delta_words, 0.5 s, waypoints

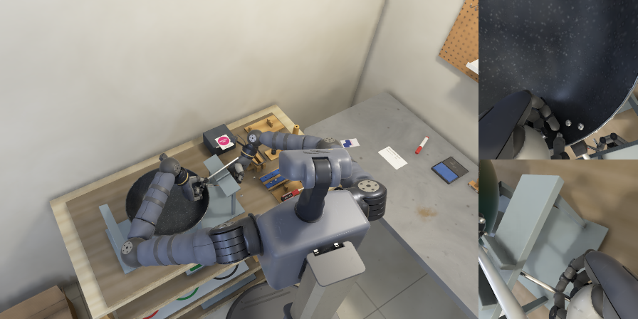R 5 1373 943, -4 40 -92, -64 69 33, 0, tips 17 41 106, 19 56 108, 7 45 63, -11 43 56, -22 42 51. L -111 1298 886, 78 49 40, 31 -85 43, 3, tips 18 -34 106, 18 -60 108, 6 -44 69, -10 -42 60, -22 -40 55. Base. Camera 1478, 1 78 62, 100 -2 0

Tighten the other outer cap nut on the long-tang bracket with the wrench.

R left 3 down 4 away 4 tipaway 26 cw 16 tipleft 13t504524482i509469468r501499500l500500500 L left 1 up 3 tipnear 21 ccw 12 tipright 11 open 1t500501500i500500500m500501504r500500504l500500504 B500500500
